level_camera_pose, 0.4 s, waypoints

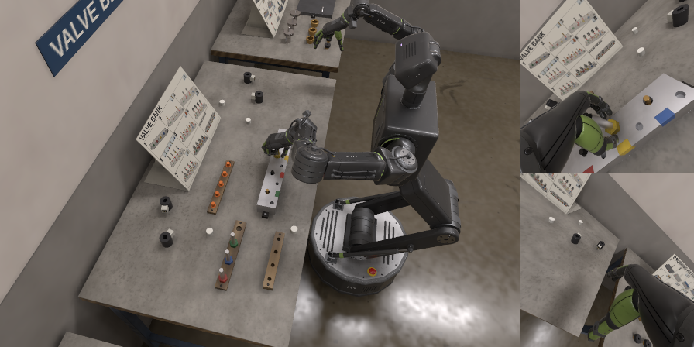R 303 994 1475, 1 100 0, -97 1 24, 96, tips 15 -12 123, 23 106 124, 6 106 125, -10 40 66, -21 39 60. L 58 1143 974, -1 100 0, 94 1 -34, 38, tips 15 -21 124, 23 -73 125, 6 -74 126, -10 -40 66, -21 -39 60. Base. Camera 1212, 0 80 61, 100 1 0
R576748619501600500403501524096t500500500i500500500m500500500r500500500l500500500 L515786493499600500594501466038t500500500i500500500m500500500r500500500l500500500 B500500500

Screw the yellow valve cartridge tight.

Ri499500500m499500500 L515786494500600500585500552037m500499500l501500500
